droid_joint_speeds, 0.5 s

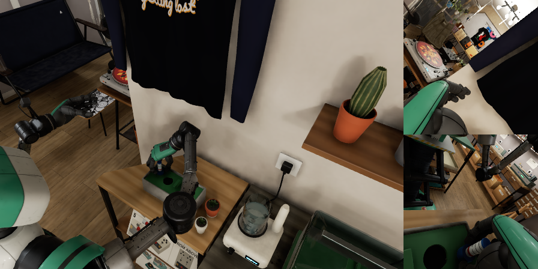R joints 99 28 -85 56 128 -97 -96, 560 -115 94, -3 7 -100, -60 80 7, 28, tips 15 25 124, 23 68 125, 6 68 126, -10 40 66, -22 39 59. L joints 35 20 -2 140 24 -71 106, 533 143 341, 60 -80 1, -79 -60 9, 96, tips 15 12 123, 21 -106 124, 4 -106 125, -13 -107 122, -28 -104 102. Torso joints 188. Base. Camera -16 -542 989, 65 29 -70, 44 -90 4

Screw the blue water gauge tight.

[0.02, 0.58, -0.07, 0.88, -0.15, 0.99, 1.20, 0.89, 0.003, 0.031, -0.008, -0.001, -0.019, -0.003, 0.000, -0.013, -0.007, 0.000, 0.000, -0.003, 0.000, 0.001, -0.002, 0.00, 0.00, 0.00, 0.00, 0.00, 0.00, 0.00, 0.00, 0.000, 0.000, 0.000, 0.000, 0.000, 0.000, 0.000, 0.000, 0.000, 0.000, 0.000, 0.000, 0.000, 0.000, 0.000, -0.001, 0.000, 0.000, 0.000]
